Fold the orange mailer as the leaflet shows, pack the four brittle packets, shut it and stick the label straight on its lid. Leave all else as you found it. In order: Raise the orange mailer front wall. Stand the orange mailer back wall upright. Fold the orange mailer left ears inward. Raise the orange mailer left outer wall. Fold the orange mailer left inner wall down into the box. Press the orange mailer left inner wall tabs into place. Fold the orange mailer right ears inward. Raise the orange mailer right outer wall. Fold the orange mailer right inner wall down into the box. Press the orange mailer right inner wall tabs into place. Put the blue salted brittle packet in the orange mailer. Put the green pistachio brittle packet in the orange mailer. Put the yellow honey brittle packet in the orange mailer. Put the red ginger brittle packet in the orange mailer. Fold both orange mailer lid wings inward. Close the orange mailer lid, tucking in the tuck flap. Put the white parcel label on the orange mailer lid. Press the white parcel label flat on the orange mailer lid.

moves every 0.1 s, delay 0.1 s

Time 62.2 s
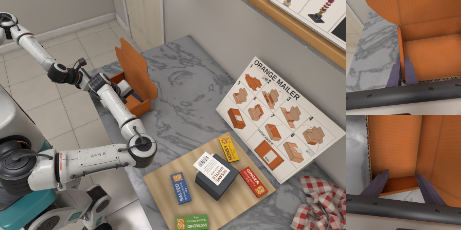C555 R461711410537586536574449545080e481660326 L425715445553573542562500422009e333642461

R513493494505507490500
R513501489496509496500e500492508
R509507492493507501500e501490507
R506512495494504504500e502493501
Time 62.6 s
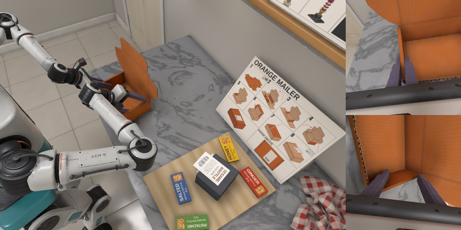C555 R465709408551578537570438534080e481659327 L425714445553573543562500422009e333642461

R505514496496501504500
R504514496497500502500
R503514497496501502500
R502513498496501502500
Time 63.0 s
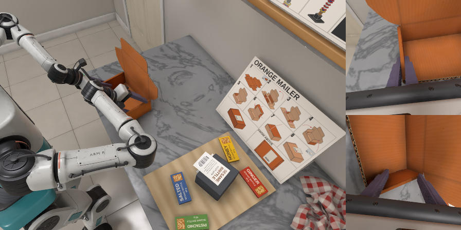C555 R466710407549580534573441533081e481657327 L425714444553573543563500422009e334642461

R500505500498500500500
R497497503501501500500
R492494507509503504500
R489493508516505507500
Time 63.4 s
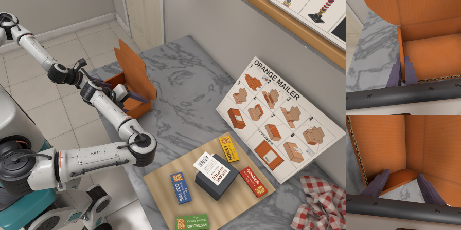C555 R465709408551579535573439530080e481658328 L425714445553573542562500422009e333642461

R493497504512504506500
R498499502
hold
hold
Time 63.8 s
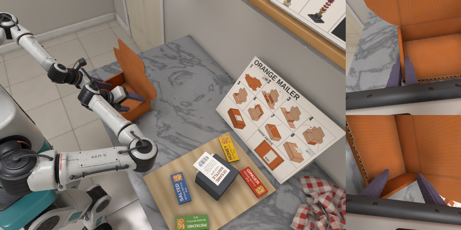C555 R462708410547576544578441518080e481659325 L425715445553573543562500422009e333642461

R488479487
R479460473500500501500e506472501
R493463463499499505500e512468476
R514476457497499509500e515477445
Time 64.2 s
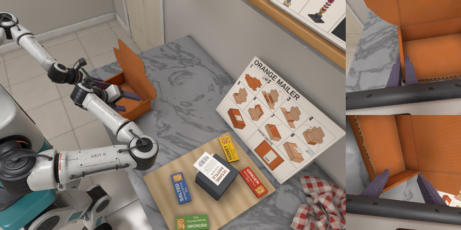C555 R457697403546577544579442519080e484651321 L425715445553573543562500422009e333642461

R528486451497499511500
R533490449497499512500
R533494450497499512500
R532498452498498511500
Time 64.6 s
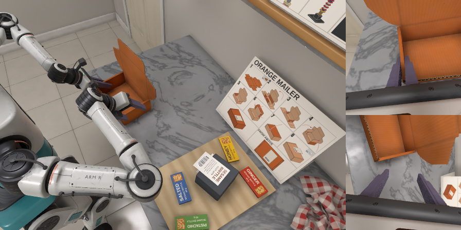C555 R468691384534584542586455522080e486646294 L425715445553573543562500422009e333642461

R534501451498498510500 L498500503500497500500
R535502448497499510500 L496500506500494500500
R534502450497499510500 L496499508500493500500
R533502452498499509500 L496499508500493500500e505497499
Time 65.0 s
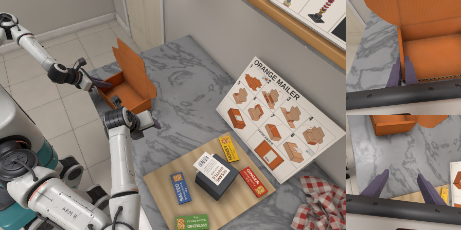C555 R484691359516591539593472526080e471638256 L424714447551573545567500425009e333643461

R533503450498499509500 L496499508500493500500
R534503448497499510500 L496499507500494500500
R533502450497499510500 L498500504500496500500
R531503453498499509500 L500502501
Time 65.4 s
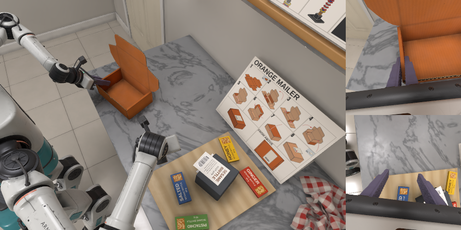C555 R499692337502593537595487528080e462634246 L422714450546573550574500432009e335642460

R529508456498498508500
R525511462498499507500
R515509478498499504500
hold
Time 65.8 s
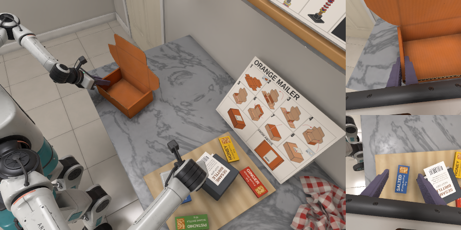C555 R511695319490593535596499529080e462634246 L422715450546573550574500433009e335642460

R500501500499500500500
hold
R500500500
R500503500500500500490 L500501500500500500521
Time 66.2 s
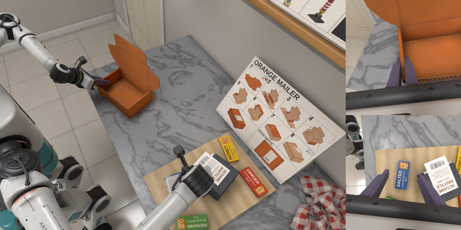C555 R511696319489593534595500530080e462634246 L422715450546573550574500433009e335642460

R499519500
R498536499
R499542499
R500540500500500499500 L500499500
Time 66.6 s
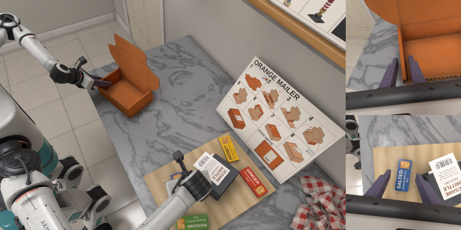C555 R511709319489593534595501530070e462634247 L422715450546573550574500433030e335642460

R500533500
R500524500
R500512500
hold
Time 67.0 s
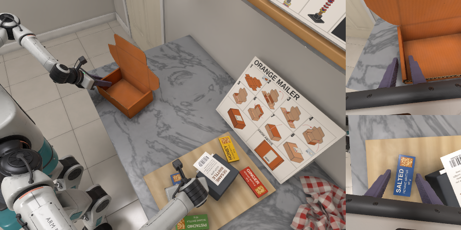C555 R511719319489593534595500530070e464635248 L422715450546573550574500433030e335642460

hold
hold
hold
R500500500500500500471
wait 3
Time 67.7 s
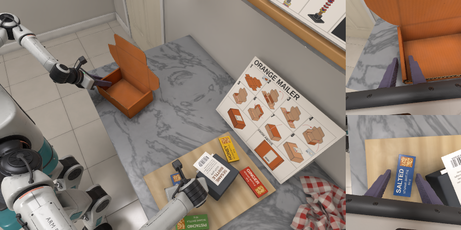C555 R511720319489593534595500530058e464635248 L422715450546573550574500433030e335642460

hold
hold
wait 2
R500474500500500500490e496500496 L493475496494500506500
R500448500e493500493 L483452494488500511500
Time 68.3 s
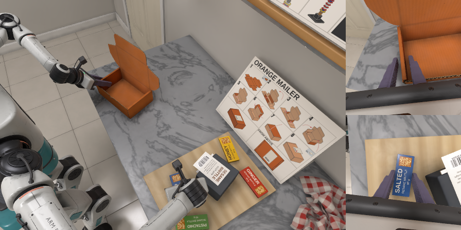C555 R511715319489593534595500530047e463635247 L421711449543576548574500433030e334639461

R499438502500501500500 L468455506489500510500
R497443510500503501500 L457471524491499507500
R492462528500508501500 L458481532488494504500
R488482546500514500500 L466485532482488502500
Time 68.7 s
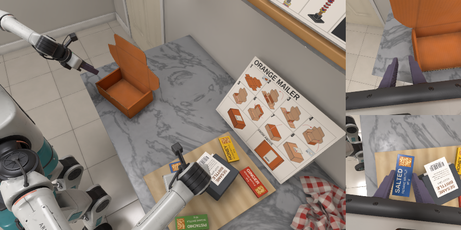C555 R509692324491593535597500524047e463635247 L405696457533588535577497436030e313630461

R486495557500518500500 L481488525477483501500
R485499562500519500500 L493489518473480499500
R486500560501519500500 L498490514473479499500
R486500558501519500500 L500490512474480499500
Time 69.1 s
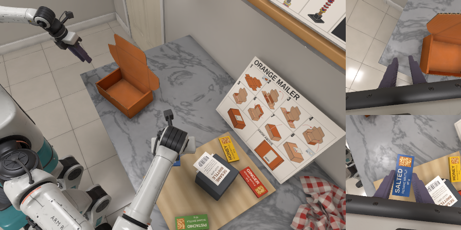C555 R503691350502594535600500496047e473639258 L400691466528596508591477465030e306630460

R485500559501519500500 L501489511474480499500
R485500560501520500500 L501488513473478499500e506500501
R485499559501519500500e522507556 L501488514472478499500
R485499556501518500500 L502486514472478498500
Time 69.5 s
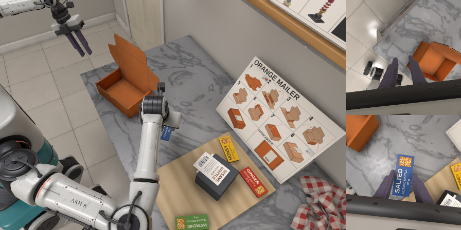C555 R496691376512594533595500468047e483644280 L400685471532592477595469508030e309631461

R480500556501517500500 L502487514472478499500
R474502555500515500500 L503486515472478499500
R467504549500511500500 L503485516472478499500
R460504542501507500500 L503485516472478498500
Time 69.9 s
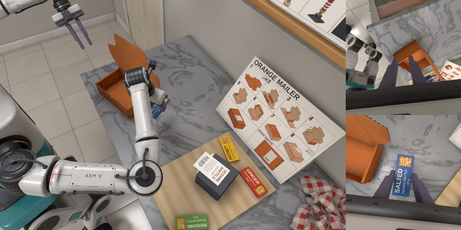C555 R485692400519594529585500448047e487646308 L401679478545576453584481550030e313635462

R455505540501506500500 L504485516474479498500
R453506541501505500500 L503487515477481499500
R455506540500505500500 L502492509486489500500
R456505539501505500500e480497551
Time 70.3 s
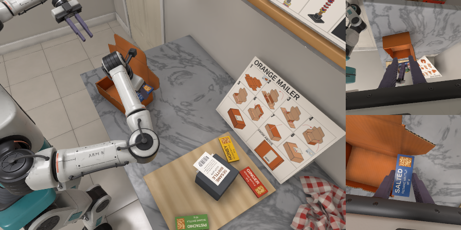C555 R465694417521594528580500441047e481647332 L402674484560558445567500574030e316638462

R455505539501505500500e476497549 L501500500500499500500
R454505541501505500500
R455506541500504500500
R460505536501504500500
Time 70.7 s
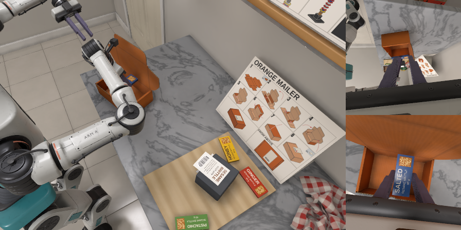C555 R447697433523594526576499435047e472646349 L403674484561558445567500575030e315638462

R476502521
R492500507
hold
hold
